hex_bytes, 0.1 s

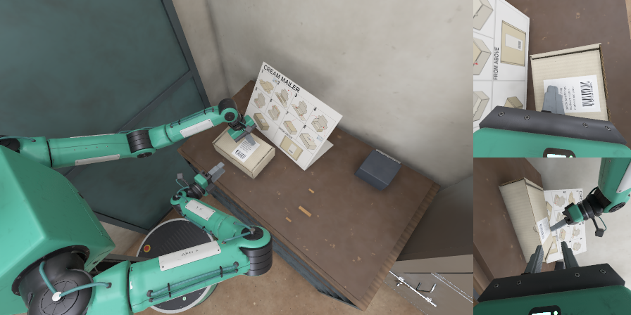R -183 853 388, 65 18 73, 12 -98 13, 37. L -53 882 520, 37 91 -17, -83 23 -51, 0. Base. Camera 1004, -12 88 45, 99 14 0

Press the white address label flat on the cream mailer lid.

8038027FB800800800A97818873816800800800FFD800800800
